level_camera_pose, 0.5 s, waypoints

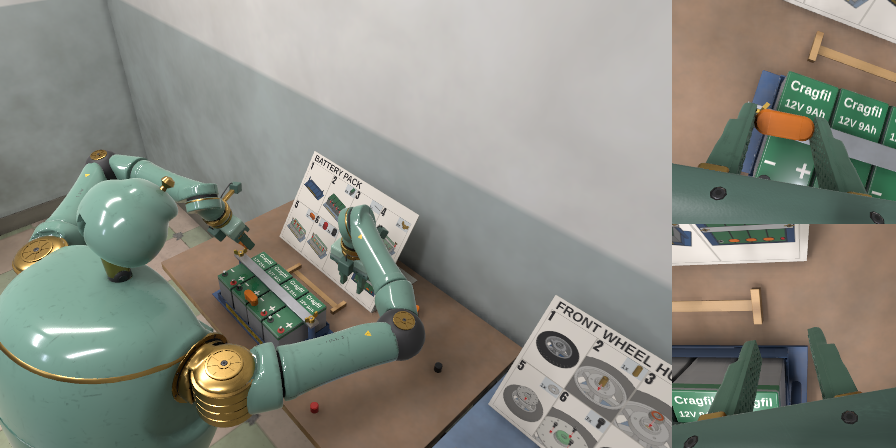R 57 880 861, -2 100 9, 79 7 -61, 40. L -231 842 978, 31 89 34, 74 0 -67, 45. Base. Camera 1800, 1 62 78, 100 -2 0
R514720465498600509579507439040 L442711495531589534574500433045 B500500500

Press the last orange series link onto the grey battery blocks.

R544723468510597523585504447040 L439716472533589530566500425035
